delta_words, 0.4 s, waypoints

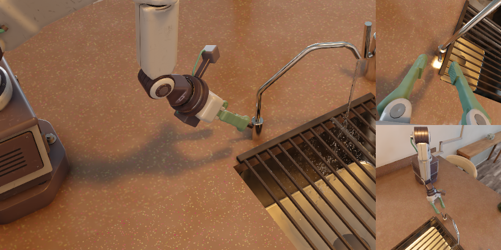R 41 866 779, 56 76 33, 62 -12 -77, 45. Camera 962, -3 75 66, 100 4 0

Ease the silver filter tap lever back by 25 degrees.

R right 22 down 28 away 7 cw 1
